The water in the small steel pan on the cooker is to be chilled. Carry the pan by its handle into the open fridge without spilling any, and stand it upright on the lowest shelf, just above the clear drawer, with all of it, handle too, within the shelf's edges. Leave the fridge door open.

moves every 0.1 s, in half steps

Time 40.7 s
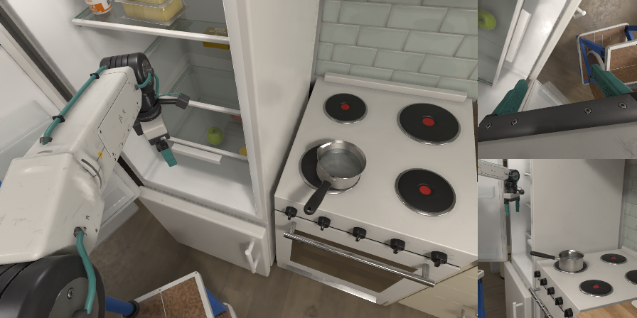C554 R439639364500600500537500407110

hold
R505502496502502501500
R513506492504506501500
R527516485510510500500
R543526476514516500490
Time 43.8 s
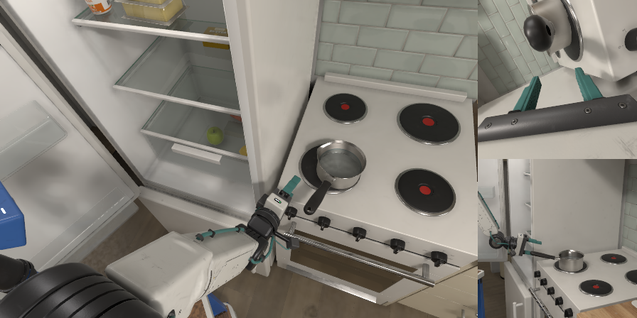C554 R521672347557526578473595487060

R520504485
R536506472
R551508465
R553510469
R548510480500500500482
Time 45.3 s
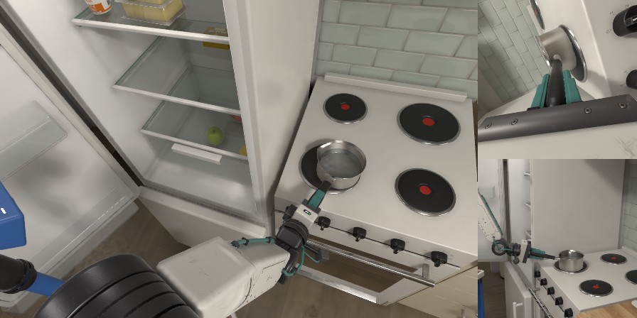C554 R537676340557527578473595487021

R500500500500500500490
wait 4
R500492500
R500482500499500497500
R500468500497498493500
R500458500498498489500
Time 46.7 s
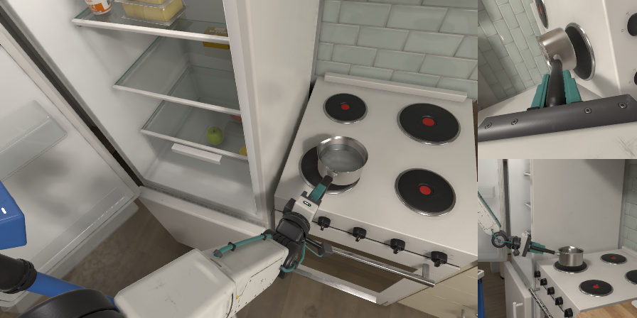C554 R537668340557530577477595479021

R500492500510500492500
hold
hold
R499494502509500494500
R500492500510500492500
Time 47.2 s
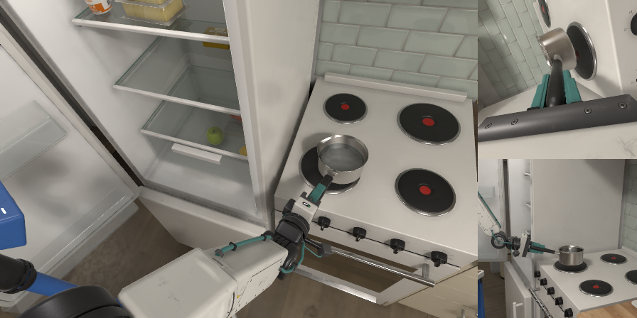C554 R537667340557527577479596482021

R501494498506498495500
R502494494506496495500
R504492488509492494500
R505492479508488496500
R506492470506486495500
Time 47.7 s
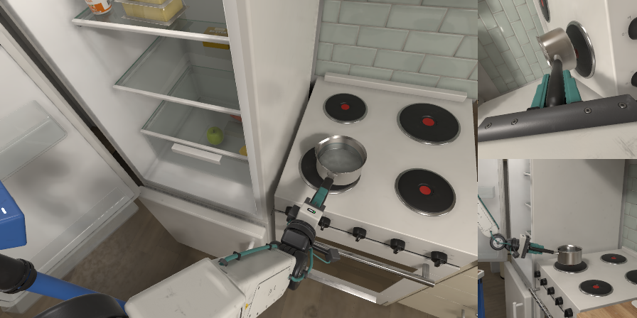C554 R538667337550527582481596480021

R505492467506484495500
R505490465506482495500
R503490463506482495500
R501490460508482496500
R499490456508482496500
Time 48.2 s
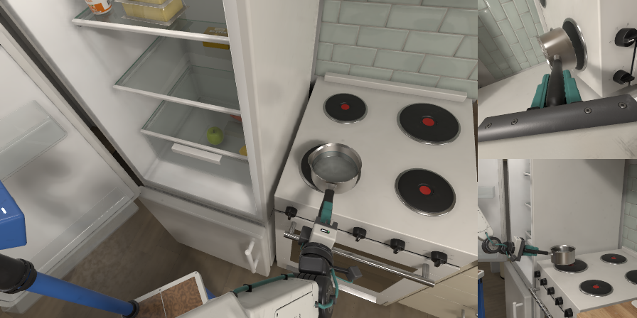C554 R538666326533527590485596477021

R497490454508482496500
R494490452508480496500
R489490449508478496500
R485488444508478496500
R479488442508476496500
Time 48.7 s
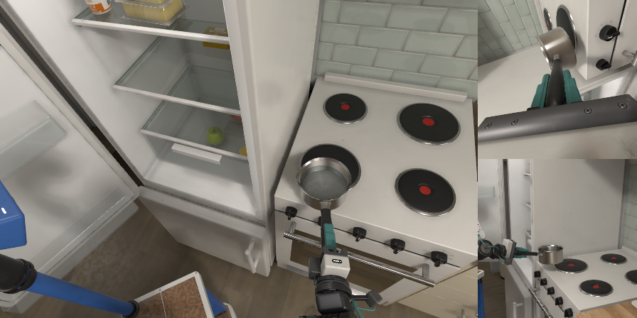C554 R536665313515527595491596474021

R473488440509472497500
R465488442508470498500
R459488447508470498500
R451486454508470498500
R447486461508470498500
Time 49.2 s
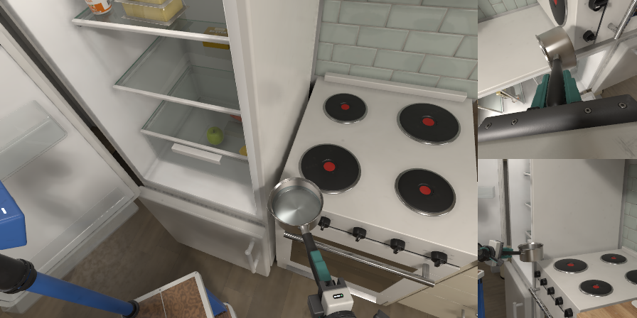C554 R524663295483528594500596471021

R439488472508468498500
R435488485510468500500
R431488498509472501500
R430488513509474501500
R432490528509476501500
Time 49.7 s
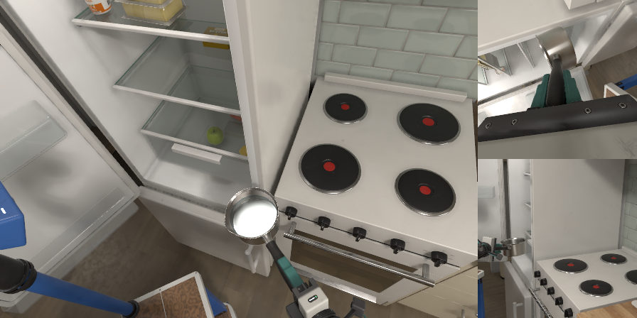C554 R505661294456529585510596473021

R433490544509480501500
R434490561508484503500
R435492574507486505500
R438492583508490503500
R442494588509494504500
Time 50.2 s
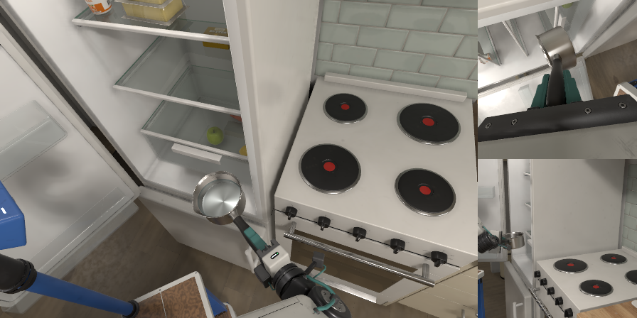C554 R487661313446529579515596474021

R446496592508498506500
R449496596505502506500
R449496596507508505500
R453498594508514506500
R458498590508518506500
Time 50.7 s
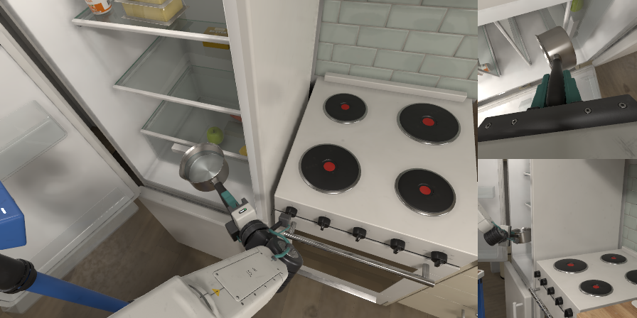C554 R474661339453528583512596474021

R461498585507520505500
R466500578507522505500
R471500574508522506500
R474502570509520504500
R477502569508520503500
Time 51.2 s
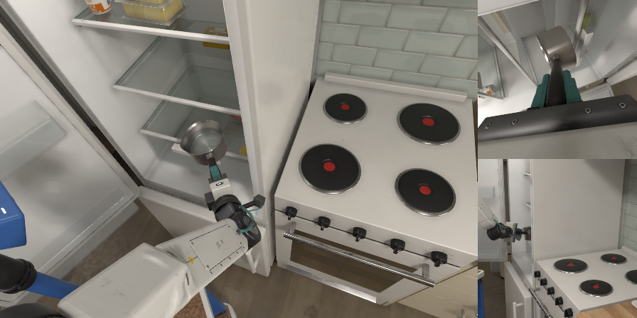C554 R465663360472528592506596473021

R480502571508520503500
R483500574508520503500
R488502577508520503500
R489502583508520503500
R494504590509518504500
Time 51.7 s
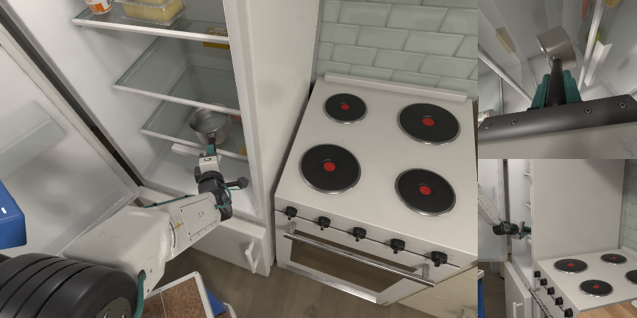C554 R462665382492528596499596472021

R500504599511516502500
R505506605509516501500
R506506604507514500500
R509506596509510501500
R511506586509508504500
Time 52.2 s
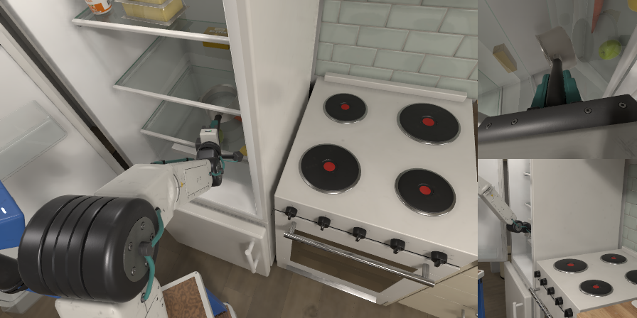C554 R465669410505527596494596473021

R511504573509506504500
R507504563509506504500
R509502554509506504500
R507504546509504504500
R505504535509502504500
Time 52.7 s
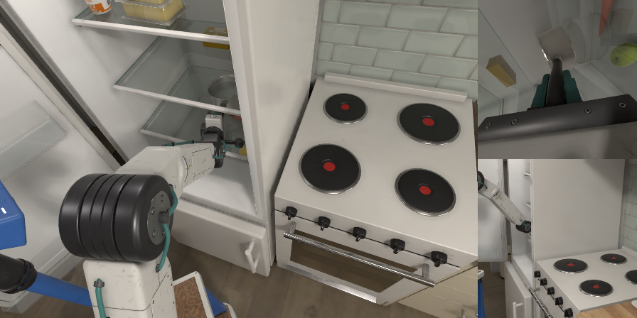C554 R467671425508527596488596474021

R502504526
R500500514
hold
hold
R500494500509500501500
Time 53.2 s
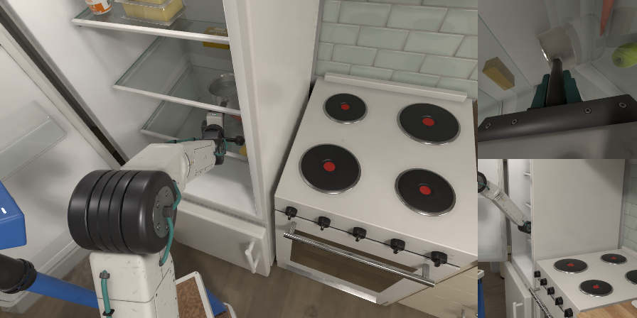C554 R467673428508527596488596474021

R500494500
R500494500510500500500
hold
R500494500509500501500
hold
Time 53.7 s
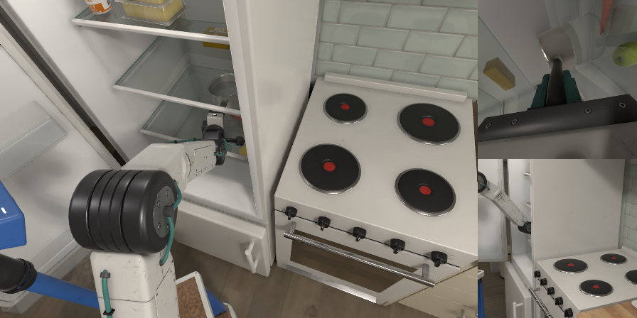C554 R468673428508527596486596474021

hold
R500496500
R500502500
R500504500
R500504500
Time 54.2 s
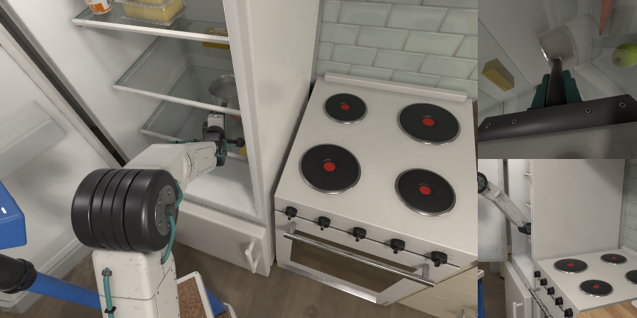C554 R468674428508527596486596475021

R500504500
R500508500
R500510500
R500494500504500498500
hold
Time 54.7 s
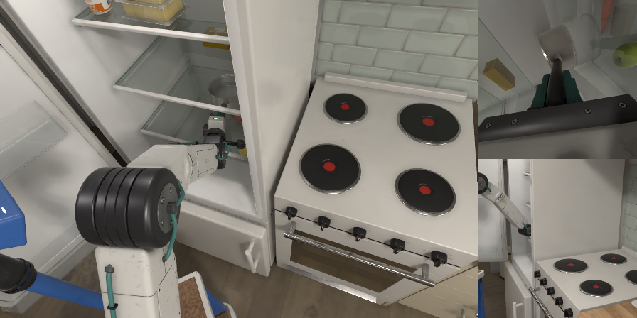C554 R468675428508525596486596476021

hold
hold
hold
hold
R500498500497500501539
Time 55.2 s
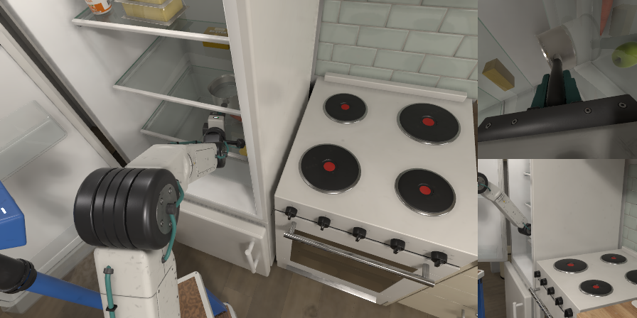C554 R468675428508526596485596475021

hold
R498502499
hold
R500502500501500498500
hold
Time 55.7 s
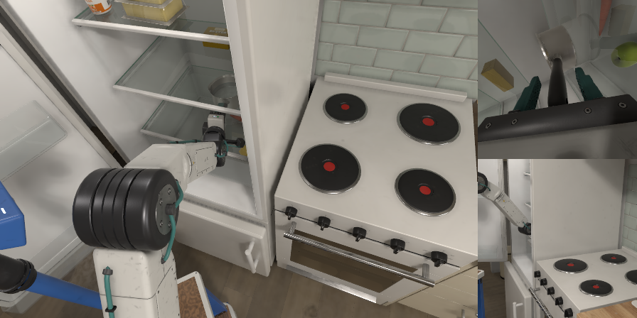C554 R468675428508527596486596475060

R499498494
R499496484
R497492469
R495486451
R494480431
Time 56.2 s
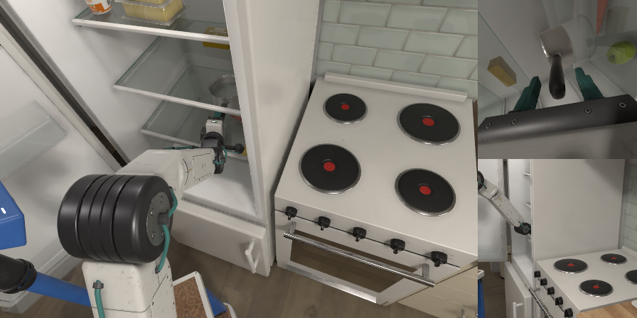C554 R467672419508526596486596475060

R495476416
R493474408
R493474405
R492476412
R493478425
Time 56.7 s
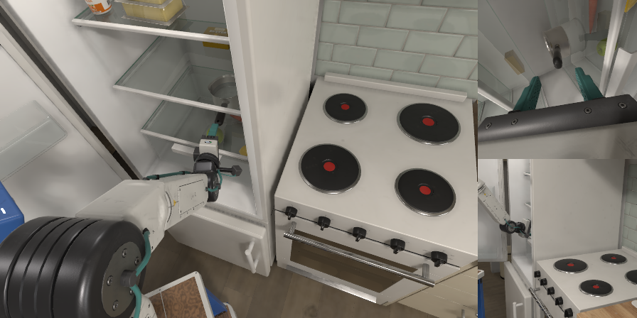C554 R465666394508526596486596475060

R495484443
R498490464
R498496482
hold
hold
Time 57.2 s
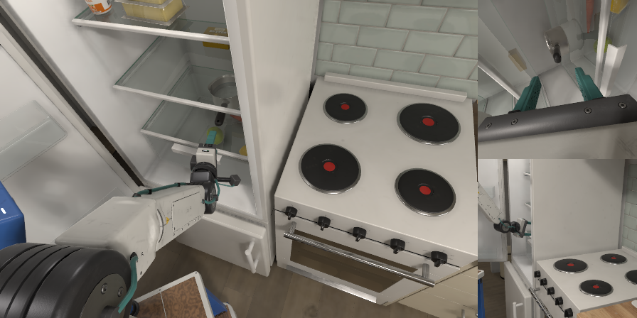C554 R464664387508526596486596475060

hold
R500498500
hold
hold
hold
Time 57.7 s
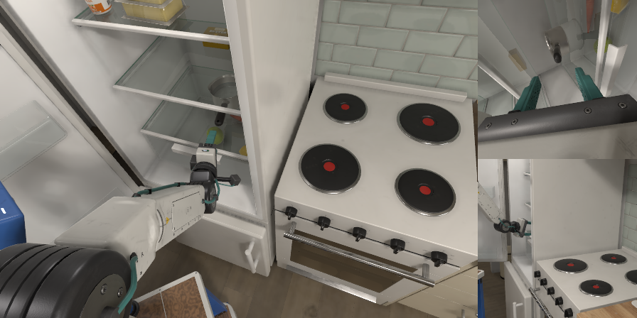C554 R464664387508526596486596475060

hold
hold
hold
hold
hold
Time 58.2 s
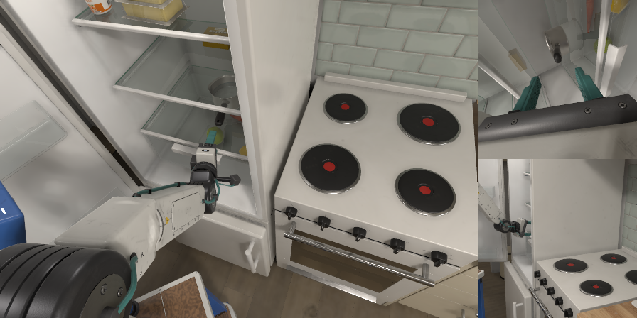C554 R464664387508526596486596475060

done
